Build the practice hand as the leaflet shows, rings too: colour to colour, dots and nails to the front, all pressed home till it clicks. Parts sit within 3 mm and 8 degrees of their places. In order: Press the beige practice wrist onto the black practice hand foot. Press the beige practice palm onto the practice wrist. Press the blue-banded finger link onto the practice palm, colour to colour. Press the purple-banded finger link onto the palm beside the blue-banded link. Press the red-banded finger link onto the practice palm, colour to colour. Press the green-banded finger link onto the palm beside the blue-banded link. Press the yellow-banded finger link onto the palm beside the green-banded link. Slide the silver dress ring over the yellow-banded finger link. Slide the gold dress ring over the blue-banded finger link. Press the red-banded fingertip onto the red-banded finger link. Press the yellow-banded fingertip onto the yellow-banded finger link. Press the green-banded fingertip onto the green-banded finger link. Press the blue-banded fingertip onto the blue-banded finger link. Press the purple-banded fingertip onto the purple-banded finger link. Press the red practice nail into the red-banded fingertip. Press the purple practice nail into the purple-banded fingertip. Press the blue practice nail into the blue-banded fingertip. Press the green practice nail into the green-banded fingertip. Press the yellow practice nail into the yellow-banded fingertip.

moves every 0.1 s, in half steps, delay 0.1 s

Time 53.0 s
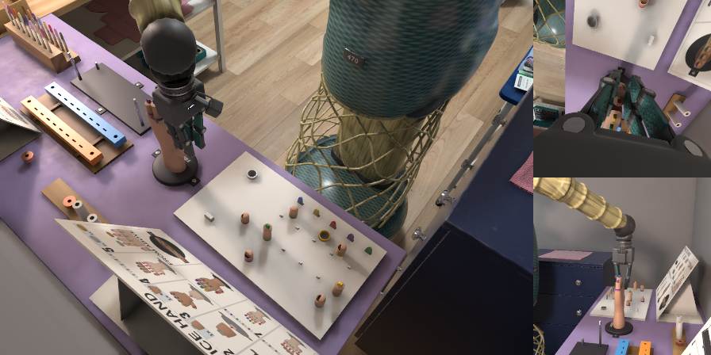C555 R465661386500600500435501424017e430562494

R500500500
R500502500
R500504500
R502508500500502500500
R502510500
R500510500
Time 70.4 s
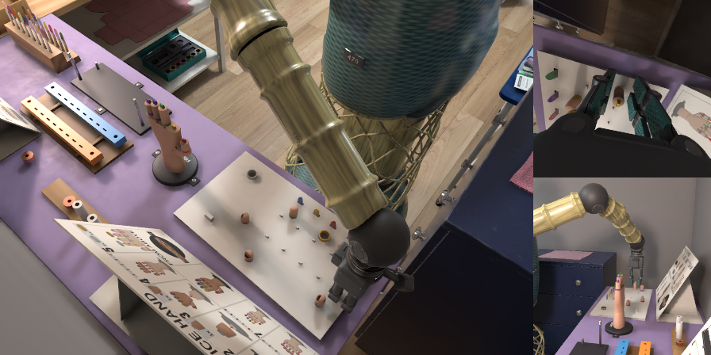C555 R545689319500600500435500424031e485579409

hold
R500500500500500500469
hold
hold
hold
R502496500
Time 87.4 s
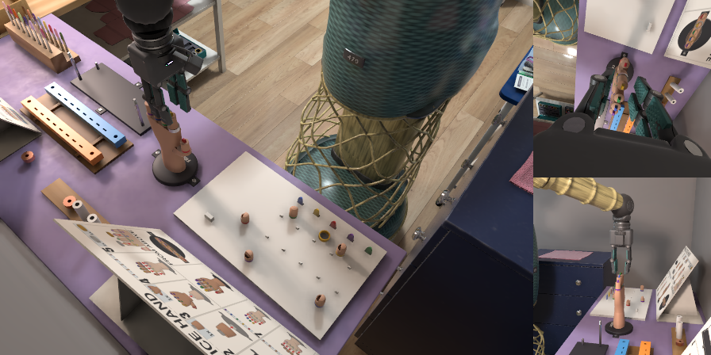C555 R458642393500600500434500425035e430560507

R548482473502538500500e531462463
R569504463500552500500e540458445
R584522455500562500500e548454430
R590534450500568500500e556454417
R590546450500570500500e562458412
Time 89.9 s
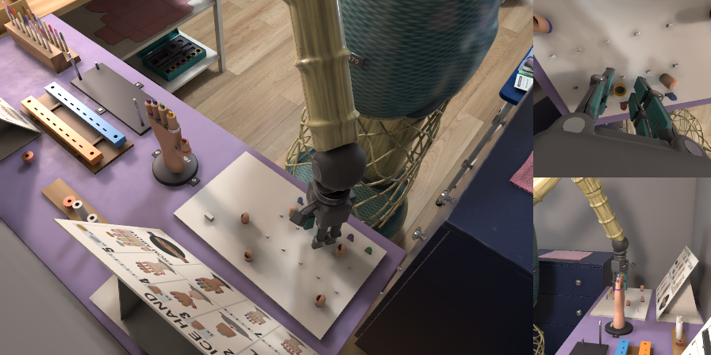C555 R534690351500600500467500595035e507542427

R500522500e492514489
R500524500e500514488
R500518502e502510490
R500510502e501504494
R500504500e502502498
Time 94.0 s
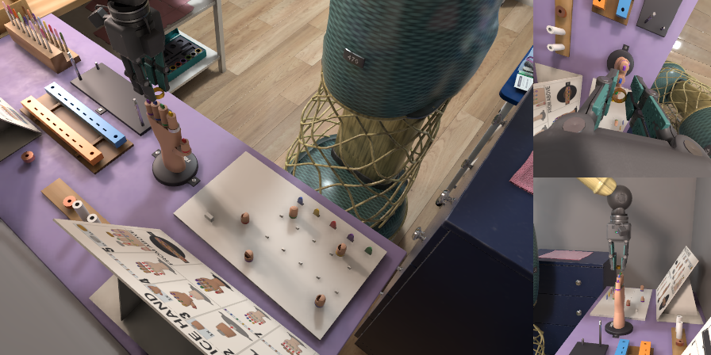C555 R447638402501600500562500578024e483516497

R498516500
hold
R500502500
hold
hold
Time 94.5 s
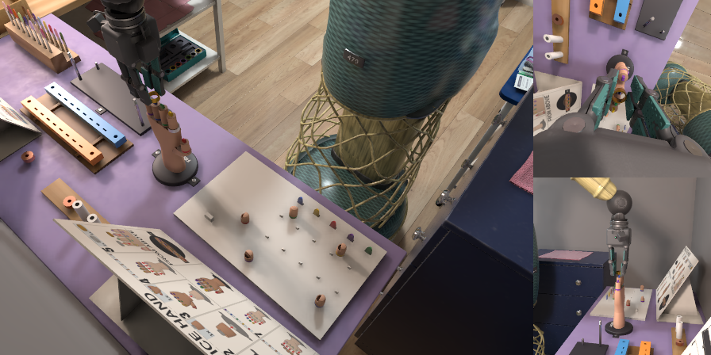C555 R445641403500600500564500577024e482517496

R502508500
R500516500
R500516500
R500512500
R502510500
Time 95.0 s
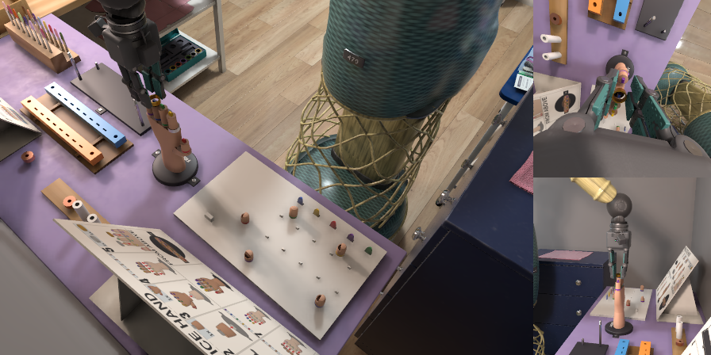C555 R445644403500600500564500577024e481517494

R502510500
hold
hold
hold
hold
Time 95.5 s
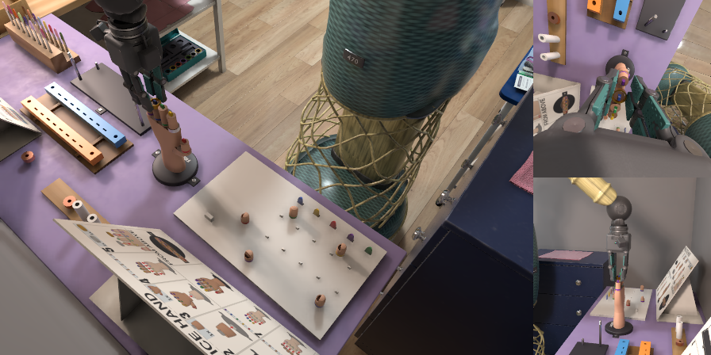C555 R445646403500600500564500577024e481518493

R500500500
hold
hold
hold
R500500500
hold
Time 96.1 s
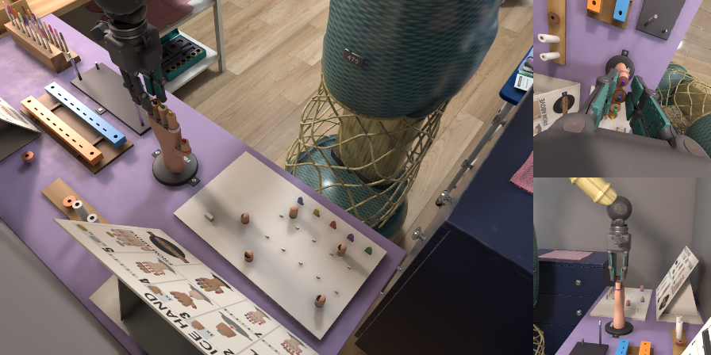C555 R445646403500600500564500577024e481518493

hold
hold
R502512500
R502526500
R500534500
R500534500e484510486
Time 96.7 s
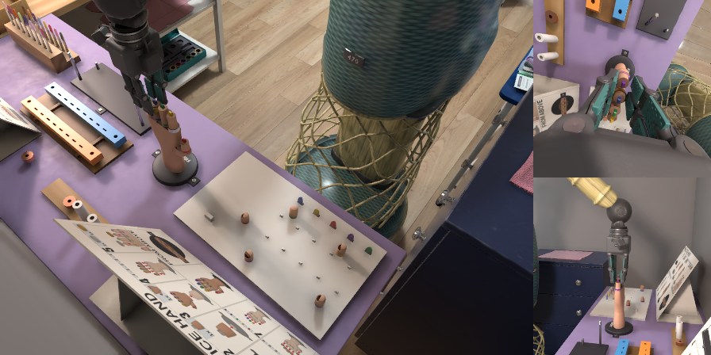C555 R445649403500600500564500577024e480518492

R500526500e486510490
R500518500
hold
hold
hold
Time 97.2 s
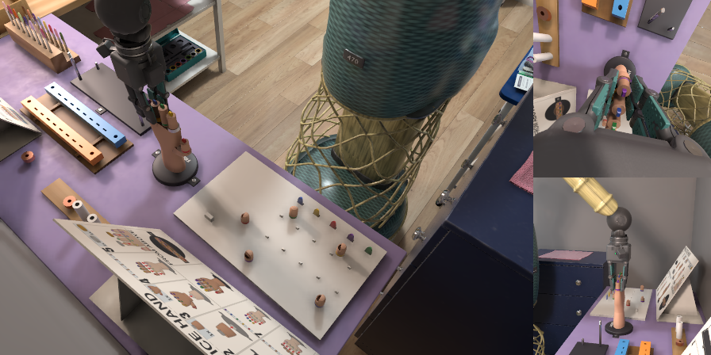C555 R445655403500600500564500577024e478520489

hold
R500500500500500500510
R500500500500500500509
hold
hold
R500498500
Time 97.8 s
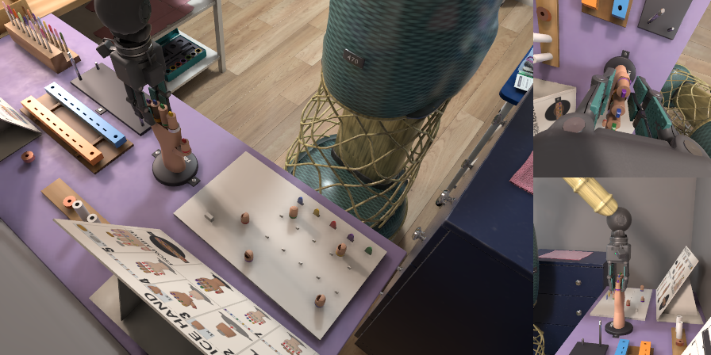C555 R445655403500600500564500577033e478520489

R500486500
R500468500
R502444500
R504428497500498500500e517484534
R511428492500490500500e511488535
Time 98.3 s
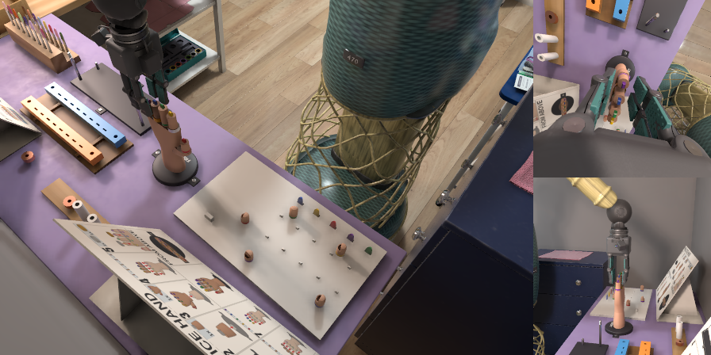C555 R445646403500600500564500577033e480518492

R520438485500480500500e506492525
R535456475502466500500e498498514
R549472464502452500500e486506502
R564494452500436500500e476514489
R575512444500424498500e466522475
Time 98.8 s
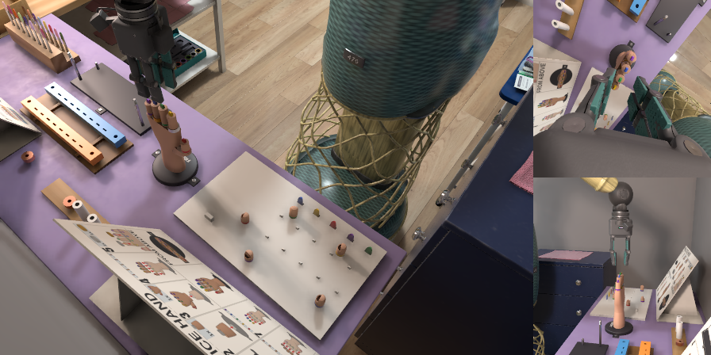C555 R454634396500600500537500593033e481517498

R580528441500418498500e460528462
R580540439500418500500e460532449
R578554442500422500500e461538441
R577562444500424498500e462542435
R571570449500430498500e465544430
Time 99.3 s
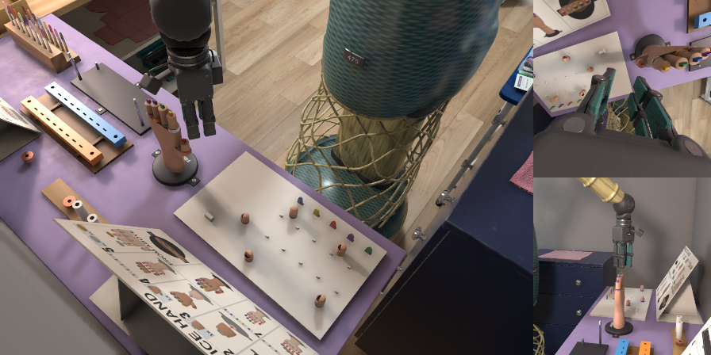C555 R475644381499600501464499593033e472524486

R566574452498434498500
R560582457498438498500
R555588461498446498500
R546594467500454500500e484552423
R536594472500464500500e485554427
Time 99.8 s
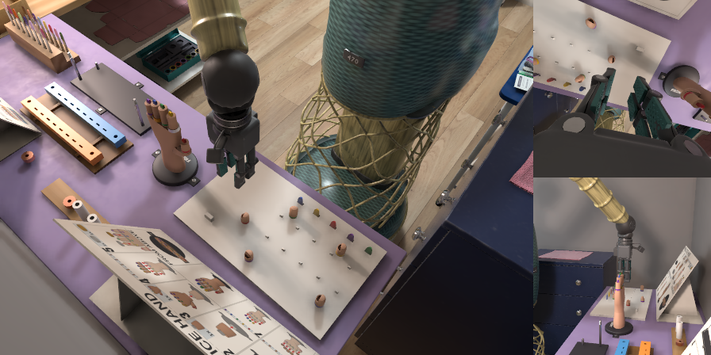C555 R491665369500600501419500559033e466536466

R524584482498476498500
R515570492498486498500
R508552497
R504534497500498500500
R500516500
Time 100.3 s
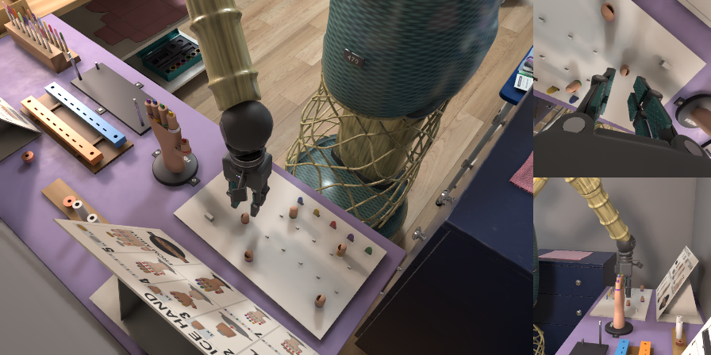C555 R496684365501600501410500544033e464547451

hold
hold
R500500500
R500502500500500500497
R500510500500498500500
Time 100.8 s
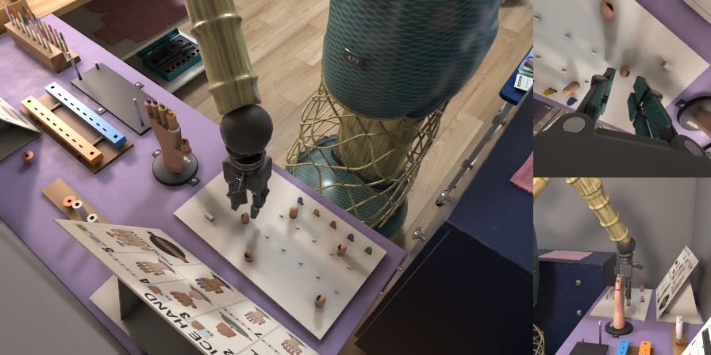C555 R496685365500600501410500544033e464548449

R500518500500496500500
R500530500e494516487
R500536500e495518482
R500532500e500514484
R502520500e502508488
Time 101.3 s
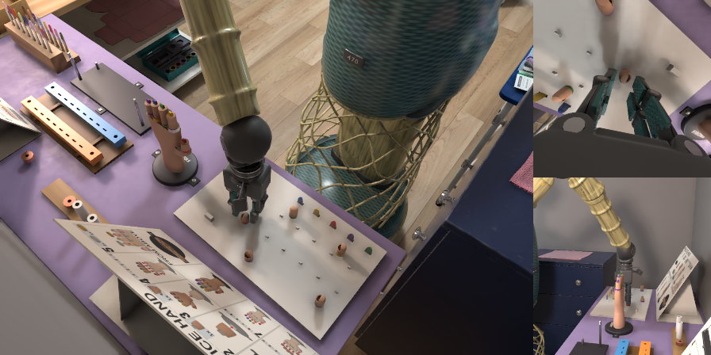C555 R496692365501600501409500542030e464551446

Re501502496
hold
hold
R500500500
R500500500500500500470
hold
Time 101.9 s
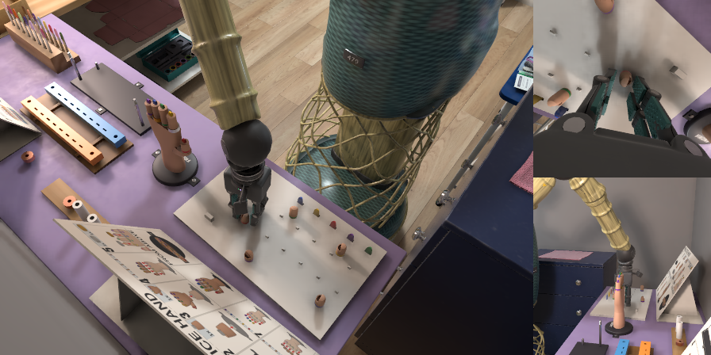C555 R496694365501600501409500542030e464552445

hold
hold
R500498500
R500486500
R498470500500502500500
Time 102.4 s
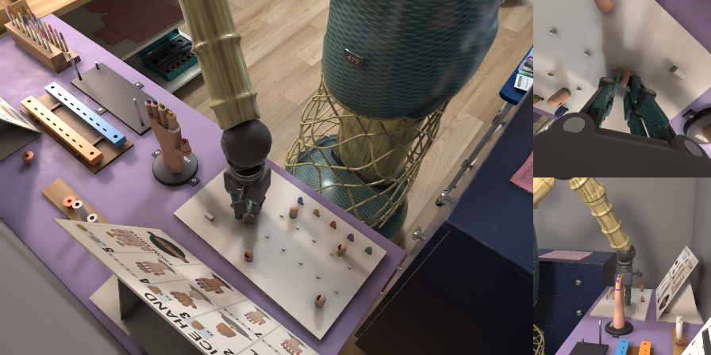C555 R496694365501600501409500542018e464552445

R493448505500512500500e501472532
R485430510500528500500e505458546
R471420521500550500500e515446558
R460418528500570500500e526438565
R454424533500578500500e532440562
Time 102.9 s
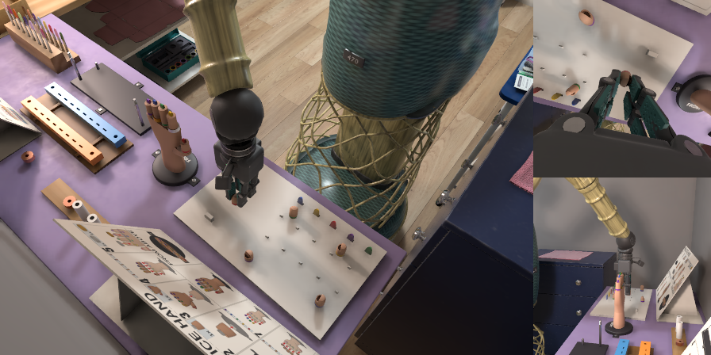C555 R491677369501600500425500566018e466543455

R452430533502582500500e537442555
R452438531502582500500e540448549
R452442531502582502500e545452544
R452448531502580502500
R452450531500580500500
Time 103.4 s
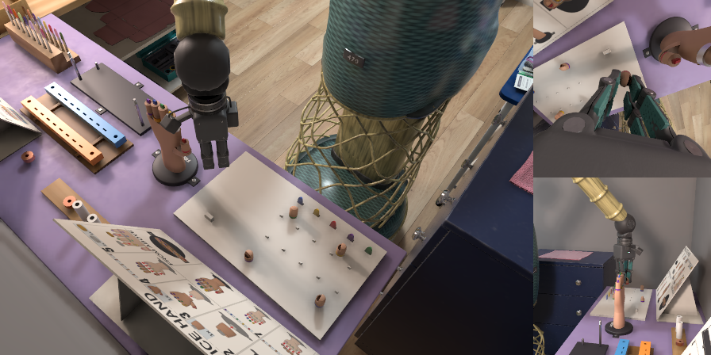C555 R478660378501600500492500600018e475528470

R454456529500576500500e547464529
R458464529500570502500e544472522
R465476523502558502500
R472486518502546500500
R483506511500530500500
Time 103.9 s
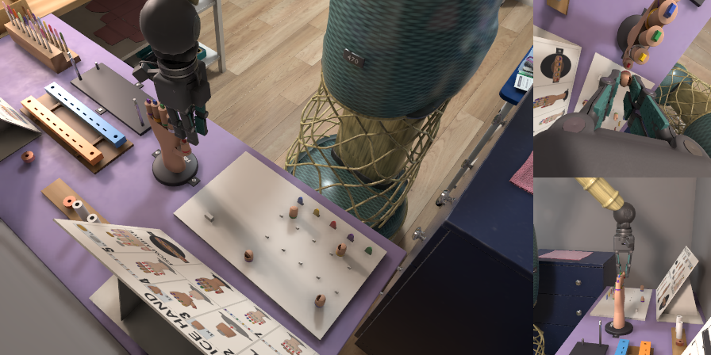C555 R467650385501600500553499585018e487519478

R491524505500514502500
R496530503500506502500
R500526500
R502514500
R500504500
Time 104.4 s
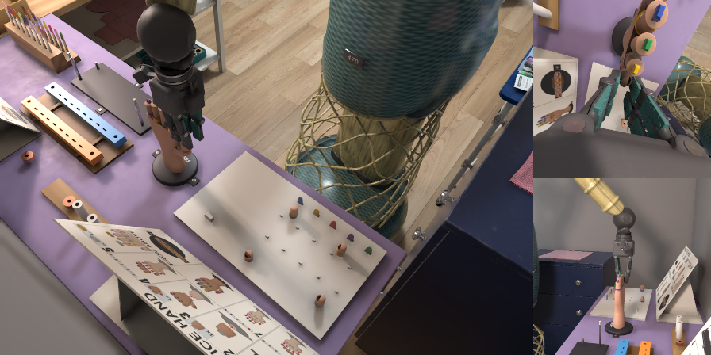C555 R465656386500600500562500578018e489519474

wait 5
R502498500
hold
hold
hold
R502504502500498500500
R502508502
